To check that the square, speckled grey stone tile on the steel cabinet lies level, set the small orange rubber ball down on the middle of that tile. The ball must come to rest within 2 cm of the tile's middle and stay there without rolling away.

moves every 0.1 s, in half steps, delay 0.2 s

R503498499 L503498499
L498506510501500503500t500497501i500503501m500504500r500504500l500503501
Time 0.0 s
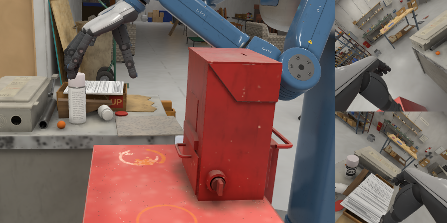C516 R438552692500600500401500487136t521485675i530648677m506649678r482650673l460647646e549501776 L458551517500600499599500513136t521515675i530352677m506351678r482350673l460353646e583544499

L491516529t500493501i500507501m500507500r500507500l500505503
L481532553501500507500t500490501i500510501m500510500r500510500l500507504
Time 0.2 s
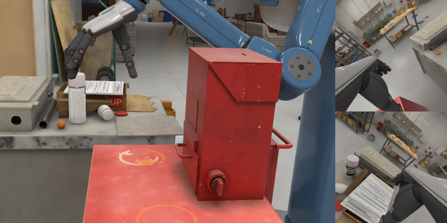C516 R438552692500600499401500487136t521485675i530648677m506649678r482650673l460647646e549501776 L458551517500600499599500513136t521515675i530352677m506351678r482350673l460353646e583544499

L471540572503498510500t500489500i500510500m500511500r500511500l500506503
L469550582504498510500t500490500i500510500m500511500r500511500l501506503
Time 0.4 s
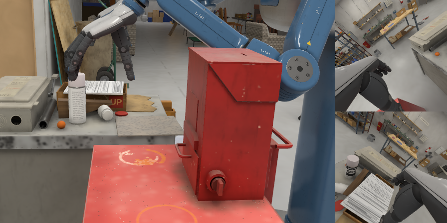C516 R439552692500600500401500487136t521485675i530648677m506649678r482650673l460647646e549501776 L456554521499600500599501513132t521510677i530357678m506356678r482355673l460356648e583545500

L468550584504500512500t500490500i500510500m500511500r500511500l501506503
L470550585505500513500t500490500i500511500m500511500r500511500l500505502
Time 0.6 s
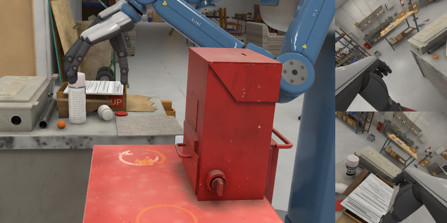C516 R438552692500600500401500487136t521485675i530648677m506649678r482650673l460647646e549501776 L452559529495600501599505514119t522503677i530364678m506363678r482363673l460361650e582548505

L469550582505498513500t500489500i500511500m500511500r500511500l500507503
L468550584505498513500t500488500i500511500m500511500r500511500l500508503
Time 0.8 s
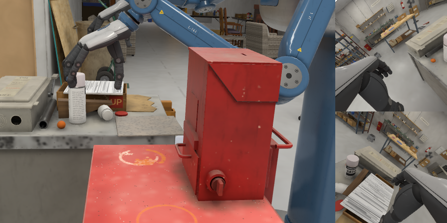C516 R438552693500600500401500487136t521485675i530648677m506649678r482650673l460647646e549501776 L448564538491600502599508513106t521497677i530370678m506370678r482369673l461365652e582551511

L468552584503498514500t500488500i500511500m500511500r500511500l500509502
L468552584503500514500t500499500i500500499m500501500r500505500l500510501
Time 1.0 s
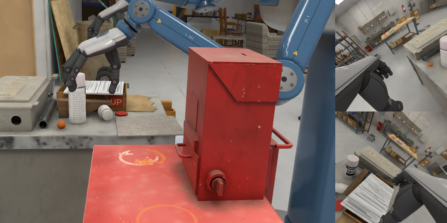C516 R438552693500600499401500487136t521485675i530648677m506649678r482650673l460647646e549501776 L443571549487599505598513515089t521489677i530379678m506379678r482378673l461370654e581555521

L469552582505500513500t500491500i500505500m500503500r500505500l500510500
L469550582505498513500t500501500i500502500m500502500r500501500l501500500e490508541
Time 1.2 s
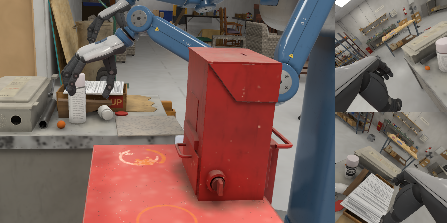C516 R438552693500600499401500487136t521485675i530648677m506649678r482650673l460647646e549501776 L440575556483598505598516515078t521483677i530384678m506384678r482383673l461375655e581556524

L469550582505498513500t500496500i500505500m500505500r500502500l500501500e483498521
L467550581505498515500t500493500i500504500r500501500l500502500e476492512
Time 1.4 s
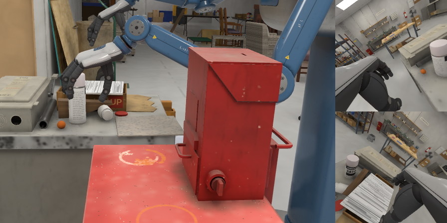C516 R438552693500600499401500487136t521485675i530648677m506649678r482650673l460647646e549501776 L435582568479597507597520515074t522480677i530386678m506384678r482385673l461381655e580559532

L467552581505500513500t501479497i500510499m500505499l500505500e469488511
L468550584505500513500t499500500i500501500m500501500l500501500e460482508
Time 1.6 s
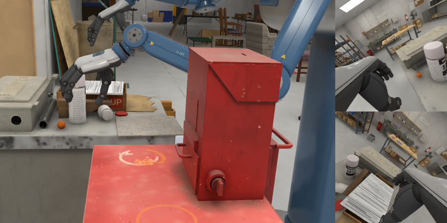C516 R438552693500600499401500487136t521485675i530648677m506649678r482650673l460647646e549501776 L432586574476597508596523516074t521481677i530387678m506386678r482386673l461380655e579558533

L469548582505498513500t500506500i500497500l500501500e460486523
L472546575504498512500e471496549
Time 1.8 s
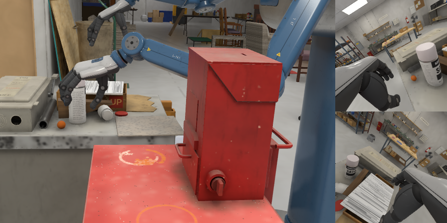C516 R438552693500600500401500487136t521485675i530648677m506649678r482650673l460647646e549501776 L428592583472595509595526516057t522469676i530393678m506389677r482386673l461383655e576557534

L475540566504500510500e481502563
L479528552503500508500e484500556
